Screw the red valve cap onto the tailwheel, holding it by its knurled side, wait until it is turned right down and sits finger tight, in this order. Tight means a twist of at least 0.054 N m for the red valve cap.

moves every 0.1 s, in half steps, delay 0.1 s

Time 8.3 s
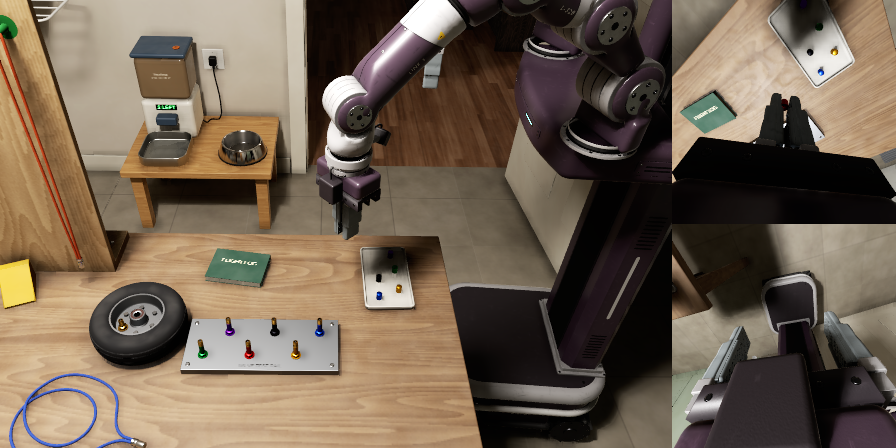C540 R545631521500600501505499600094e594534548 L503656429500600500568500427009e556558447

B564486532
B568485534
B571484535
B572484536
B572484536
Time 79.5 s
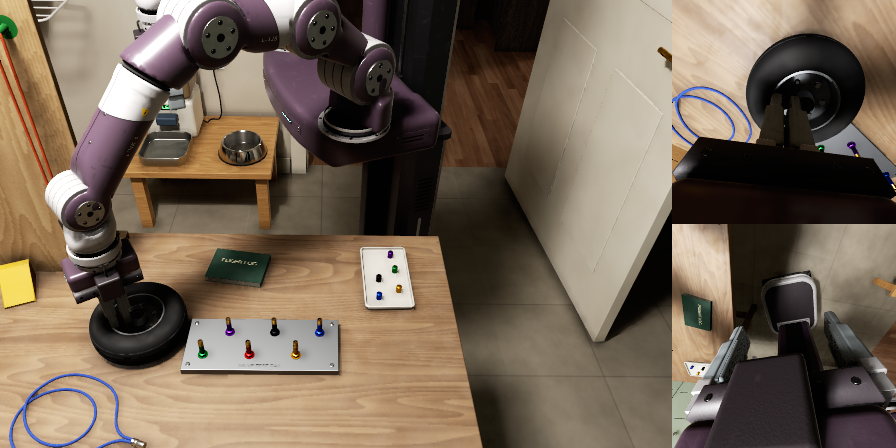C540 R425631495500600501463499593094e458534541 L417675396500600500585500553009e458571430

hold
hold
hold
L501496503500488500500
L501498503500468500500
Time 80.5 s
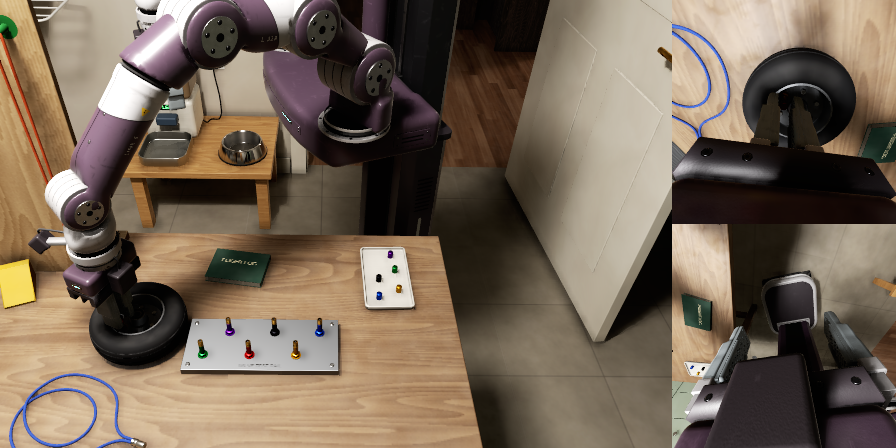C540 R425631495500600501463499593094e458534541 L417675397500600500534500594016e458571431

L501498503498394499500
L501496503498406499500
L501498503500428500500
L502498501500454500500
L502498501500478500500
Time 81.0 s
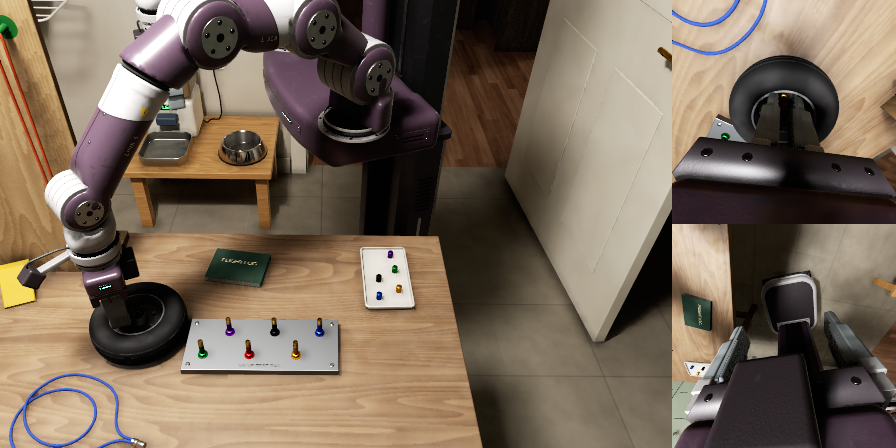C540 R425631495500600501463499593094e458534541 L417675397500600500456500590016e458572431

hold
hold
L501498503500500500484
hold
hold
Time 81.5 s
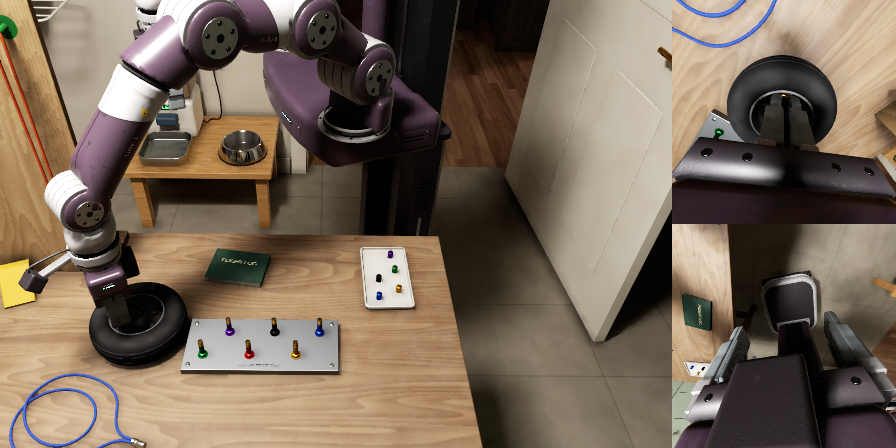C540 R425631495500600501463499593094e458534541 L417675396500600500451500587009e458572430

L501496503
L501496503498504499500
L501498503500522500500
L501498503500544500500
L501498503500572500500
L501498503500592500500
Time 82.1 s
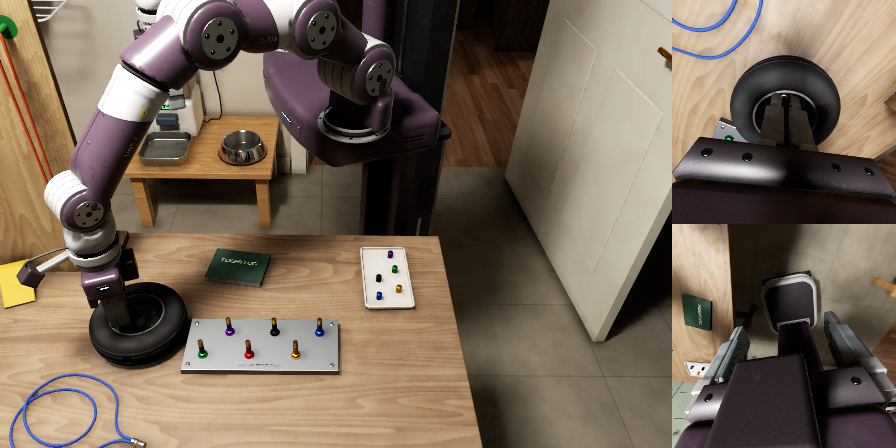C540 R425631495500600501463499593094e458534541 L417675396500600500472500596008e458572430

L501498503502602501500
L501498503502604501500
L500498504501604503500
L500498504499600502500
L500498504500584500500
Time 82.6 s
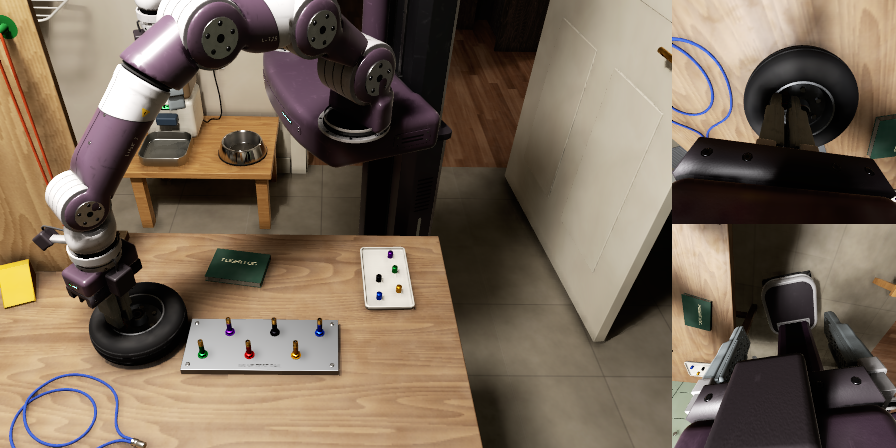C540 R425631495500600501463499593094e458534541 L417675396499600500558501581008e458572430

L501498503501562498500
L503498503502534501500
hold
L503498503500502500500
hold
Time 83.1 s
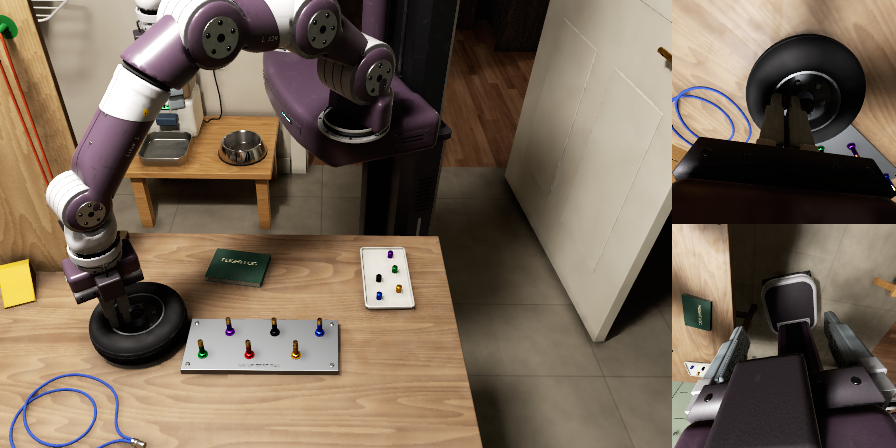C540 R425631495500600501463499593094e458534541 L417675396499600500585501553008e458572430

hold
L503498503500498500510
L503498503500498500507
L499496502500496500500
L499496502500480500500
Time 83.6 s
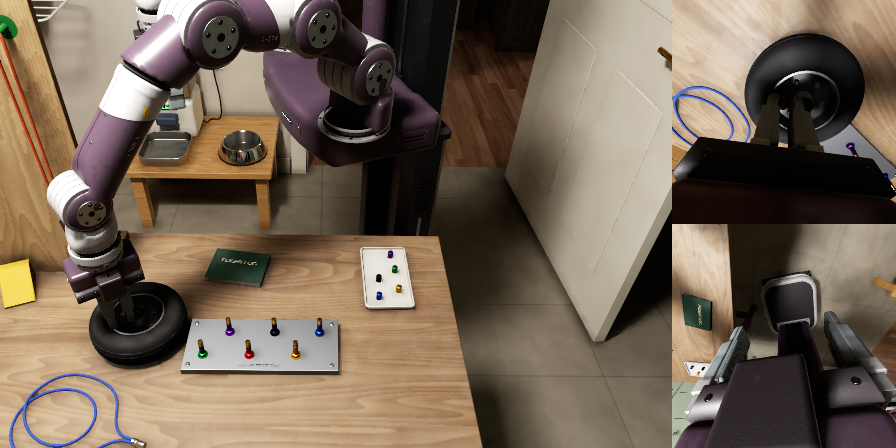C540 R425631495500600501463499593094e458534541 L418675397500600500584501554015e458571431

L499496502500456500500
L501496503500428500500
L501496503500408500500
L501498503500398500500
L501498503498396499500
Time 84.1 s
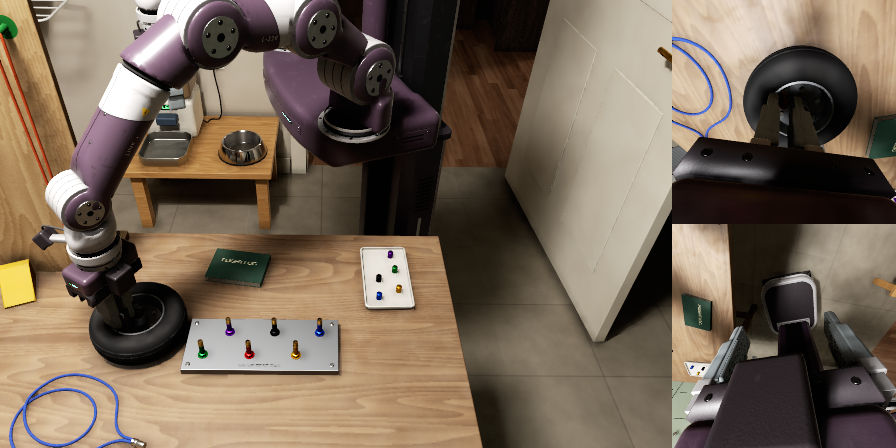C540 R425631495500600501463499593094e458534541 L417675397500600500542500591015e458571431

L501498503499396497500
L501496503500398500500
L502498501500416500500
L502498501498440499500
L501498503498468499500
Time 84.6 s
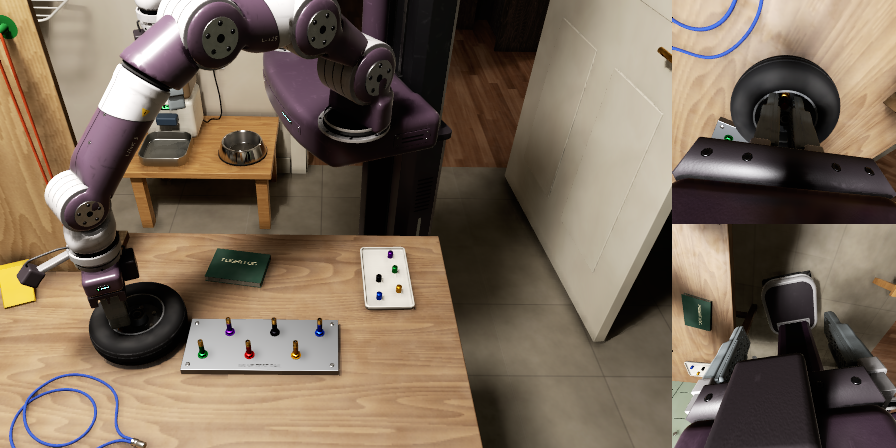C540 R425631495500600501463499593094e458534541 L417675396500600500460500592015e458572430

L501496503500488500500
hold
L501498503
hold
hold
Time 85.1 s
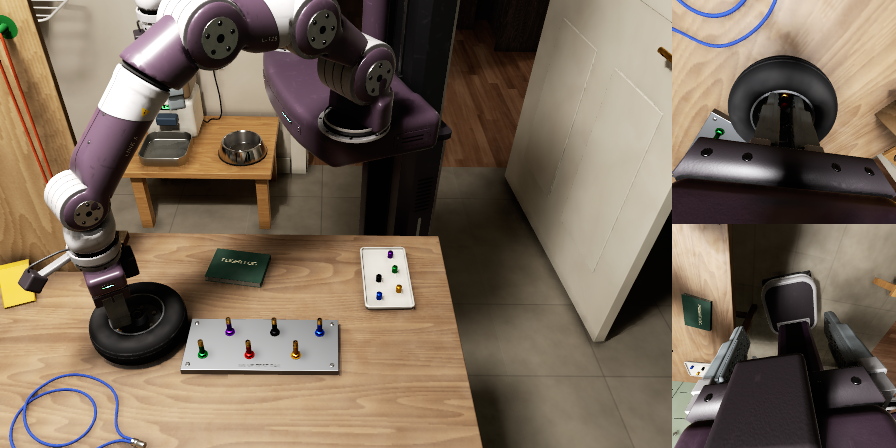C540 R425631495500600501463499593094e458534541 L417675396500600500452500588015e458572430

L501498503500500500484
hold
hold
hold
L502496501500512500500
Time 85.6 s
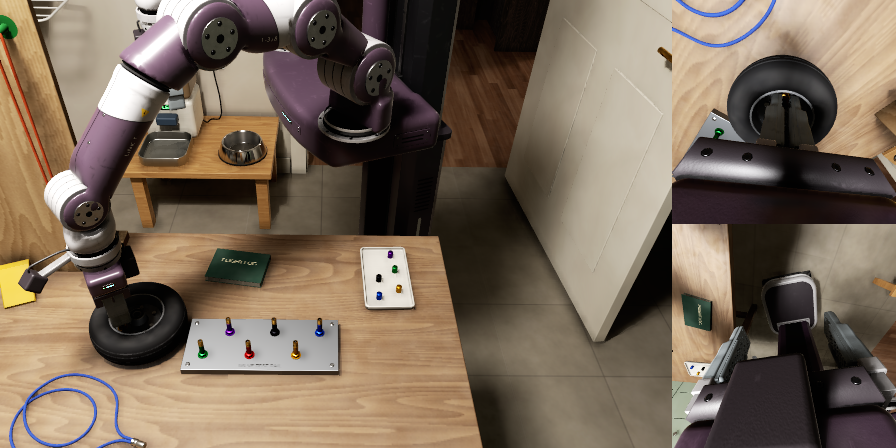C540 R425631495500600501463499593094e458534541 L417675397500600500452500588008e458572430

L501498503500532500500
L501498503499558502500
L501498503499582502500
L501498503500598500500
L501498503500602500500
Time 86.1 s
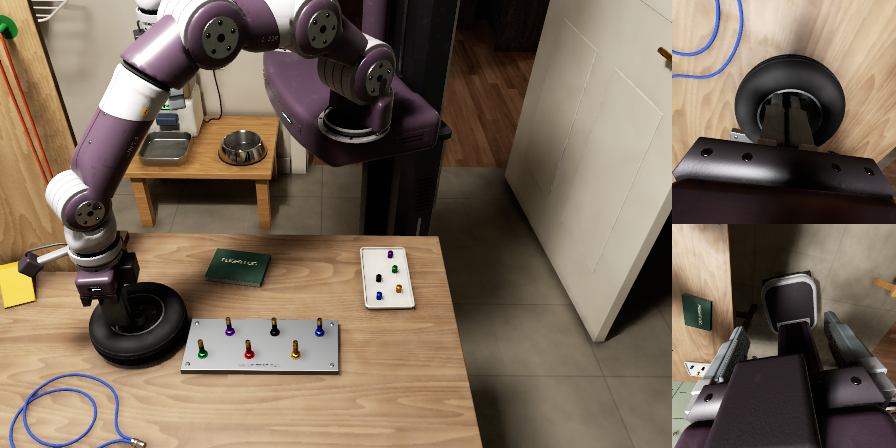C540 R425631495500600501463499593094e458534541 L417675396500600500497500600008e458572431

L501498503500604500500
L501498503502604501500
L501498503502594501500
L501498503502574501500
L501496503500546500500
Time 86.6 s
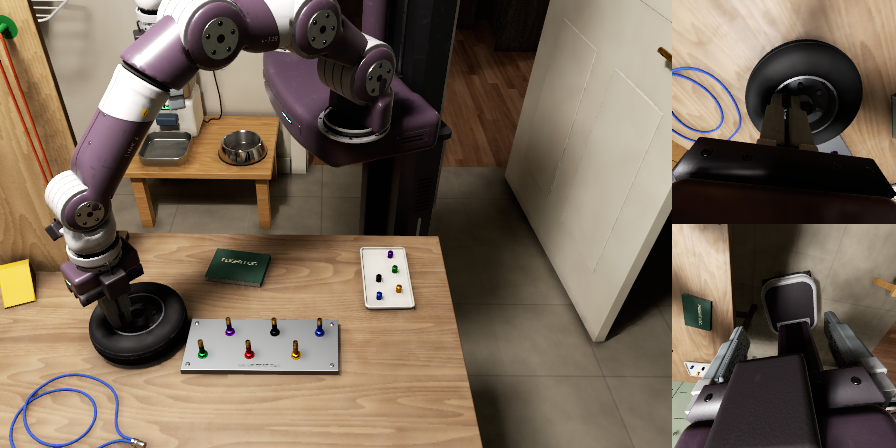C540 R425631495500600501463499593094e458534541 L417675396500600500576500565008e458572430

L501496503500522500500
hold
hold
L501496503500498500510
L501496503500500500508
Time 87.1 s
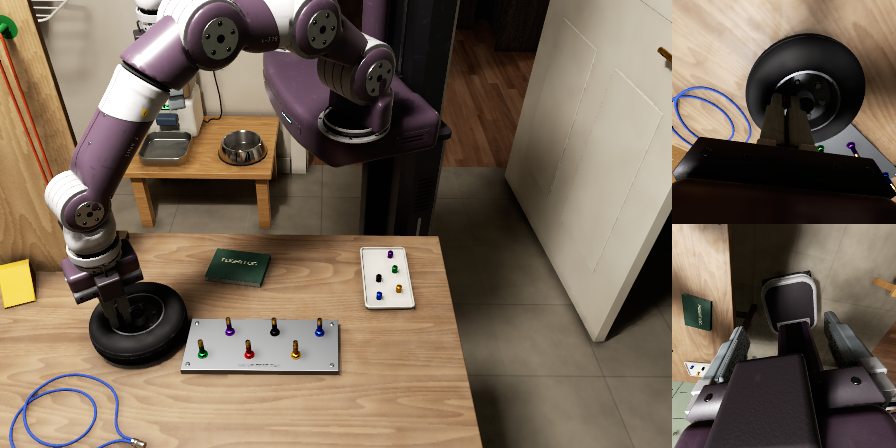C540 R425631495500600501463499593094e458534541 L417675396500600500585500553008e458572430

L501496503500500500500
L501498503
L501498503500496500500
L501498503500478500500
L501498503500456500500
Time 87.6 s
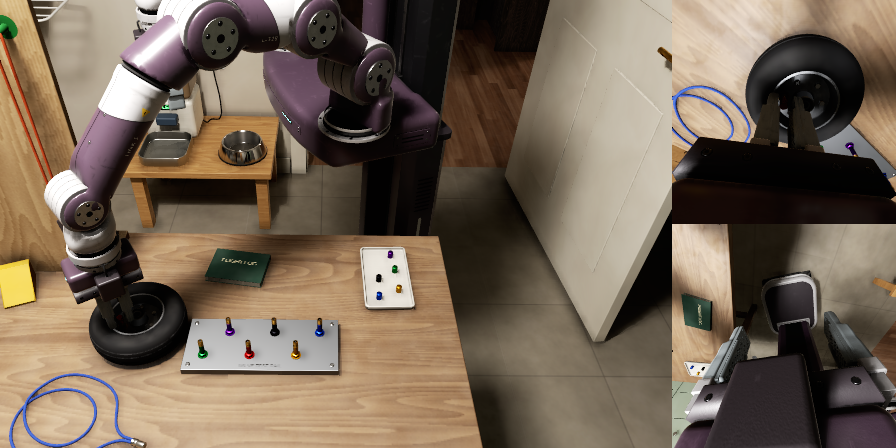C540 R425631495500600501463499593094e458534541 L417675396500600500583500556016e458572430

L501498503498430499500
L501496503498410499500
L501496503500398500500
L501498503500396500500
L501498503498394499500
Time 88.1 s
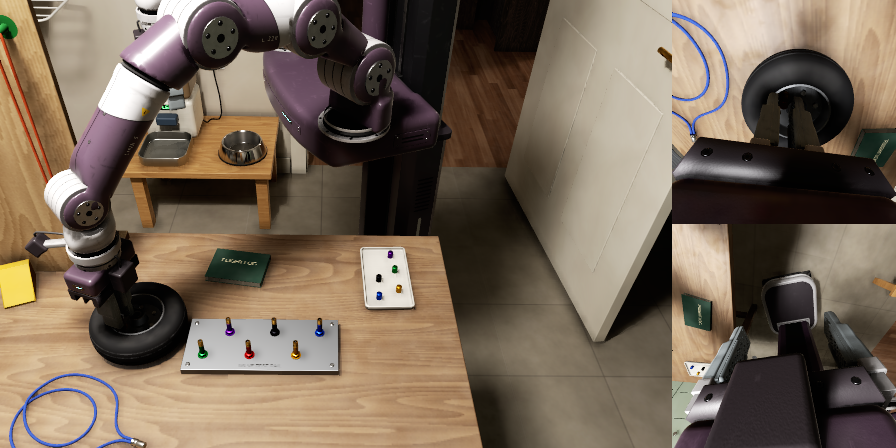C540 R425631495500600501463499593094e458534541 L417675397500600500525500597016e458572431

L501498503498398499500
L501498503498416499500
L502498501500438500500
L502496501500466500500
hold
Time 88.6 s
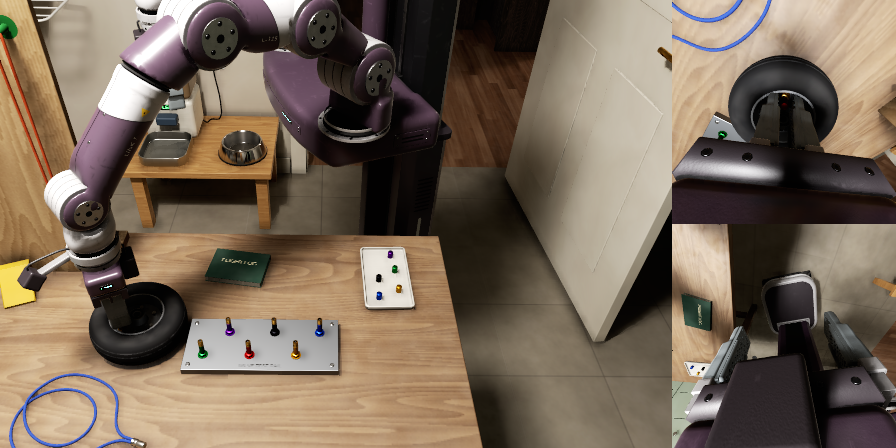C540 R425631495500600501463499593094e458534541 L417675396500600500453500588016e458572431

hold
hold
L501498503500500500484
hold
L501498503
hold
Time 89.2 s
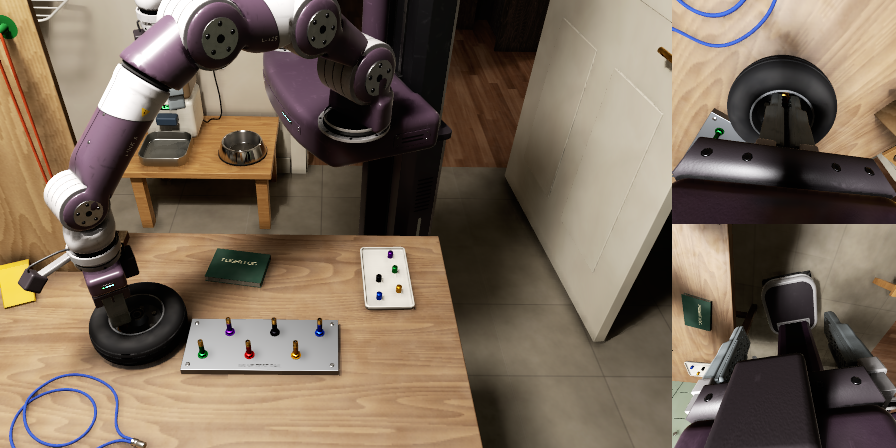C540 R425631495500600501463499593094e458534541 L417675396500600500451500587008e458572430

L501498503500512500500
L501500503500532500500
L501500503499558502500
L501500503499582502500
L501500503500598500500
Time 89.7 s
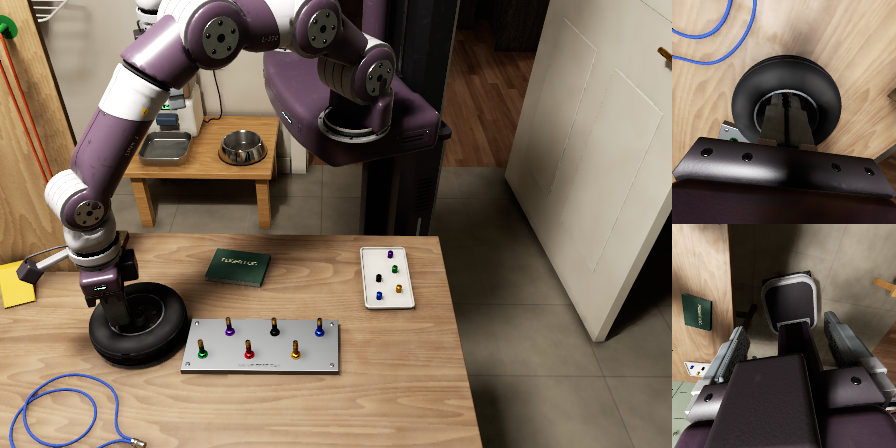C540 R425631495500600501463499593094e458534540 L417675396500600500479500598008e458572431

L501500503500604500500
L501500503502604501500
L501500503502606501500
L501500503500594500500
L500498504500574500500
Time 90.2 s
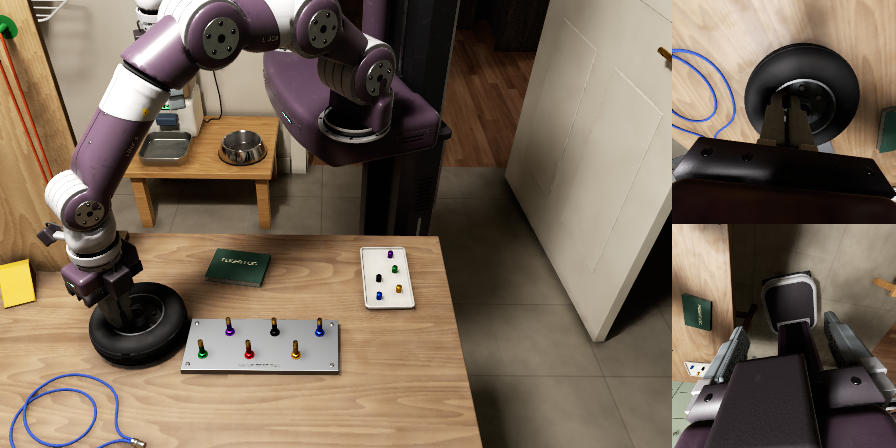C540 R425631495500600501463499593094e458534540 L417675396500600500566500575008e458572431

L500498504500548500500
hold
hold
L500498504502500501500
hold
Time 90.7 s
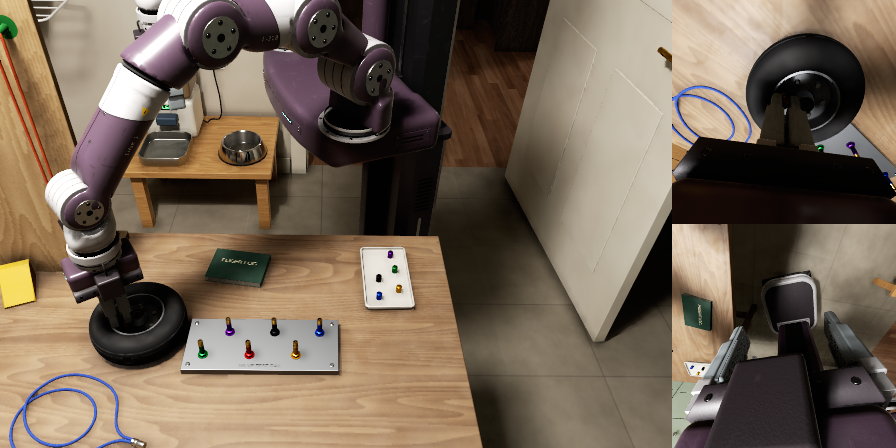C540 R425631495500600501463499593094e458534541 L417675396500600499585501553008e458572431

hold
hold
L503498503500498500510
L503498503500498500508
L501498503500500500500
